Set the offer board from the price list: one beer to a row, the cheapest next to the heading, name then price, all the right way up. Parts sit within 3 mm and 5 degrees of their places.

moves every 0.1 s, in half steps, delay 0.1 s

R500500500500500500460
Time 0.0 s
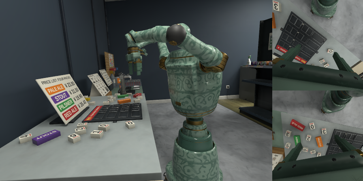C510 R503517587500600499540499408110e561443626 L497517485500600499540499409110e550469437

R498506502500500500460 L505502495
R495516505500502500460e488510512 L512504486
R487534510502506500488e472526527 L523510466502500502500
R479558518502512500500e453548544 L537518443
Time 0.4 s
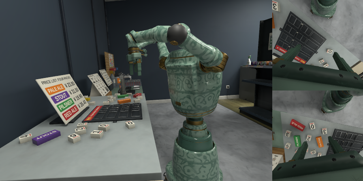C510 R502521588500600500538500408068e558446629 L500518482500600500540500409110e552469432

R463580524500514500500e434572557 L552528421
R452594528500518502500e427576550 L563534404
R440600532500520502500 L568536398
R434598531500520502500 L572536393
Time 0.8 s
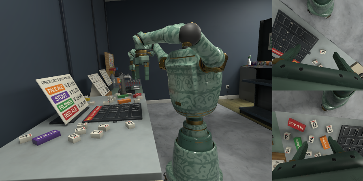C510 R492539593500600499527499404068e544460638 L512525464499600501540501408110e564474413

R424592531500520502500 L572538393
R414586530502518502500 L572538393
R404576530502520502500 L572538393498500498500
R395564529500520502500 L572538393
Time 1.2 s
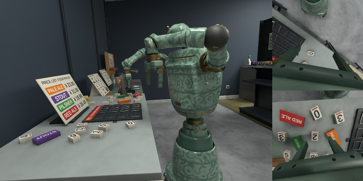C510 R475557599501600500513500401068e528473638 L526533442499600501540501408110e584482397

R387550527500520502500 L572538393
R381540526500520502500 L572538393
R386530521501518504500 L571538391
R399522515501514504500 L571538391
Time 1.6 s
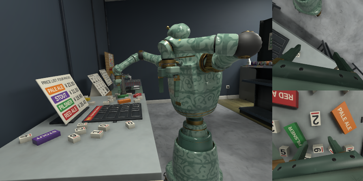C510 R452567605502600500499500400068e512481629 L541541420499600501540501408110e606492389

R424518508501510504500 L567534402
R450518502501508504500 L559530415
R472514501 L542522436
L528516459
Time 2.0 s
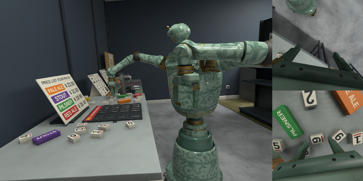C510 R440571606501600500493501400068e503484621 L553547403500600501540501408110e623499389

L515508479
R500500500
hold
hold
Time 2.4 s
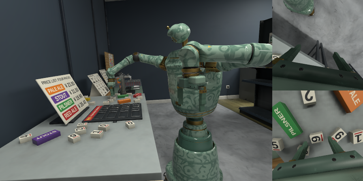C510 R440571606500600500493500400068e503484621 L555548400500600501540500408110e626500389

hold
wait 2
R500510502
R501518504
R501520506
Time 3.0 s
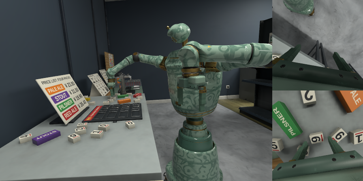C510 R440573606500600500493500400068e503485621 L555548400500600500540500408110e626500389

R499516504
R500518502
R500522500498500500500
R500522500
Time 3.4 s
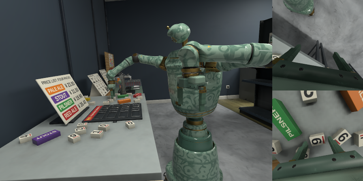C510 R440577607500600500493500400068e502488620 L555548400500600500540500408110e626500389

R500518500
R502510500
hold
hold
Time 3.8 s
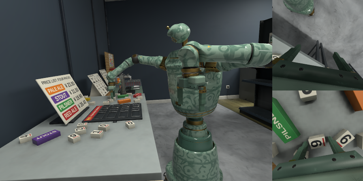C510 R440580607500600500493500400068e501489620 L555548400500600500540500408110e626500389

R500498502500500500467
hold
hold
hold
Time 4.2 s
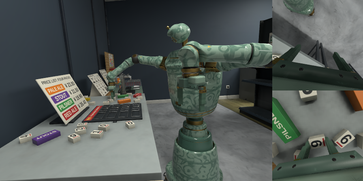C510 R440580607500600500493500400049e501489620 L555548400500600500540500408110e626500389

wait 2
R500474500
R500450498
R500440490500494500500
R500448478502488498500
